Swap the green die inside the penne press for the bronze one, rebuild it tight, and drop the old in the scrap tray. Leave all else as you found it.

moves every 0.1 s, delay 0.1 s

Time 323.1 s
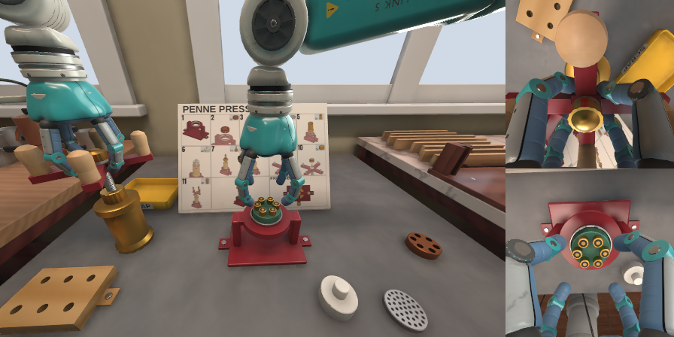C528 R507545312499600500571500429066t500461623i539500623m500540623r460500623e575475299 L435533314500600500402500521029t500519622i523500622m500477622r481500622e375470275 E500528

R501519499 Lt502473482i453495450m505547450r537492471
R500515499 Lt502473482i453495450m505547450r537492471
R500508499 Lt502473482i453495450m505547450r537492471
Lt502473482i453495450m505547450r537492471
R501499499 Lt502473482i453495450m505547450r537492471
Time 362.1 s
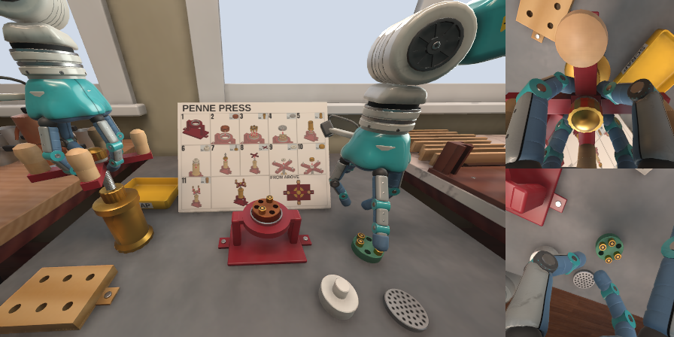C528 R547550308500600500598500479016t500485623i596500609m500515623r404500609e610471288 L435532314500600500402500521029t500519622i523500622m500477622r481500622e375471275 E500528

R516535496500493500500e507516495 Lt502473482i453495450m505547449r537492470
R509533498e502518498 Lt502473482i453495450m505547449r537492470
R503525499 Lt502473481i453495450m505547449r537492470
R500513499 Lt502473482i453495450m505547449r537492470
Lt502473482i453495450m505547449r537492470
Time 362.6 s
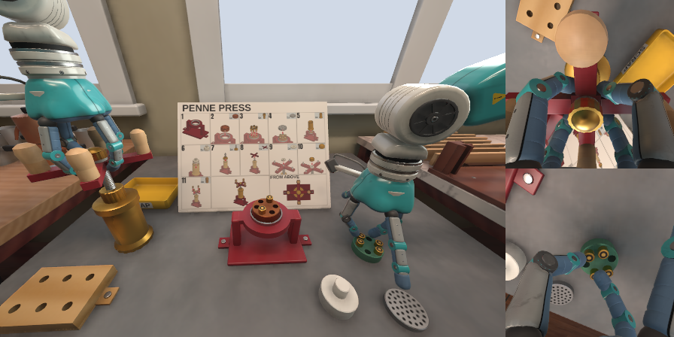C528 R553566307500600499600500490016t500485623i596500609m500515623r404500609e613479286 L435532314500600500402500521029t500519622i523500622m500477622r481500621e375471275 E500528

Lt502473482i453495450m505547449r537492470
Lt502473482i453495450m505547449r537492470
Lt502473482i453495450m505547449r537492470
R500502499 Lt502473481i453495450m505547449r537492470
R501507498 Lt502473481i453495450m505547449r537492470
R501509498 Lt502473482i453495450m505547449r537492470
R500508499 Lt502473482i453495450m505547449r537492470
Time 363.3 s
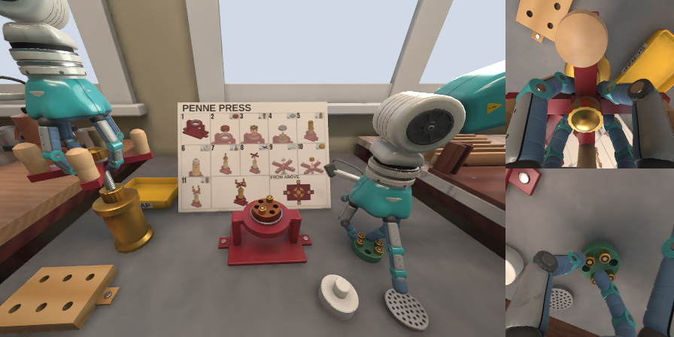C528 R553568307500600499600500490016t500485623i596500609m500515623r404500609e613481286 L435532314500600500402500521029t500519622i523500622m500477622r481500622e375471275 E500528

R500504499 Lt502473482i453495450m505547449r537492470
Lt502473482i453495450m505547449r537492470
Lt502473482i453495450m505547449r537492470
Lt502473482i453495450m505547449r537492470
Rt500503500m500497500 Lt502473481i453495450m505547449r537492470
Rt500504500m500496500 Lt502473481i453495450m505547449r537492470
Rm500496500 Lt502473482i453495450m505547449r537492470
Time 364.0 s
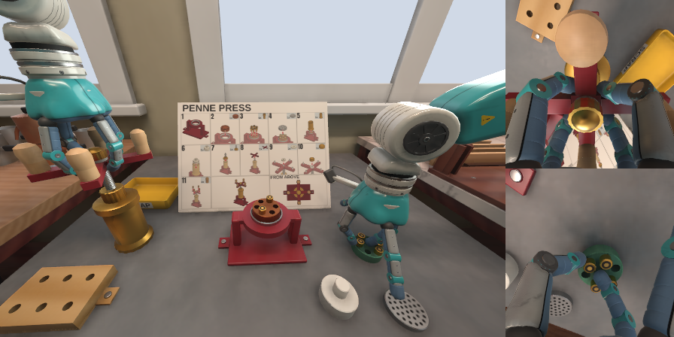C528 R553571307500600499600500490015t500486623i596500609m500515623r404500609e613483286 L435532314500600500402500521029t500519622i523500622m500477622r481500622e375471275 E500528

Rt500504500m500495500 Lt502473482i453495450m505547449r537492470
Rt500501500m500498499 Lt502473482i453495450m505547449r537492470
R500499499t500504497i498500501m500493496r503500503 Lt502473482i453495450m505547449r537492470
R500498499t500505497i496500504r505500504 Lt502473482i453495450m505547449r537492470
R500490499t500506497i495500504m500492496r505500504 Lt502473482i453495450m505547449r537492470
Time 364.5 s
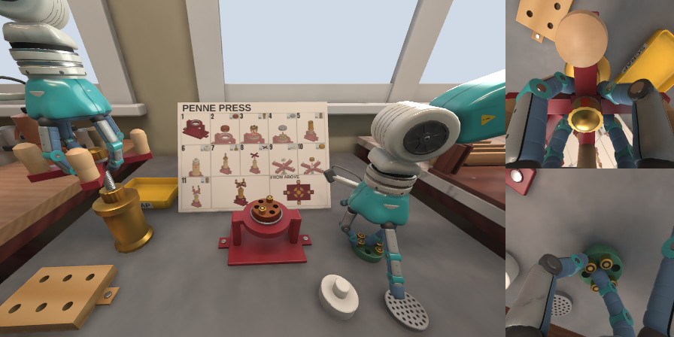C528 R553571307500600499600500490010t500488623i595500609m500512623r404500609e613483286 L435532314500600500402500521029t500519622i523500622m500477622r481500622e375471275 E500528

R500479499i495500504r505500504 Lt502473482i453495450m505547449r537492470
R500466499i495500504r505500504 Lt502473482i453495450m505547449r537492470
R499457498i495500504r505500504 Lt502473482i453495450m505547449r537492470
R491453499500499500500i494500504 Lt502473482i453495450m505547449r537492470
R481454501500497500500i497500502r501500501e490474507 Lt502473481i453495450m505547449r537492470
